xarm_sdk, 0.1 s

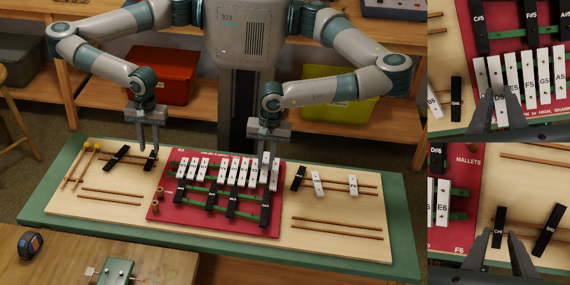R 505 -251 899, 0 0 -100, 0 -100 0, 35. L 524 133 904, -1 0 -100, 0 -100 0, 21. Base. Camera 1650 160 1909, -76 -13 -64, -18 98 1
right.set_servo_cartesian([505.5, -250.6, 898.8, -180.0, -0.1, 0.0])
right.set_gripper_position(234)
left.set_servo_cartesian([524.4, 133.4, 904.0, 180.0, 0.4, -0.2])
left.set_gripper_position(142)
base.move(0.0, 0.0, 0.0)

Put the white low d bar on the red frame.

right.set_servo_cartesian([505.5, -250.7, 892.9, -180.0, -0.1, 0.0])
left.set_servo_cartesian([523.6, 133.7, 901.7, 180.0, 0.3, -0.2])
left.set_gripper_position(3)
base.move(-0.1, 0.2, 0.0)
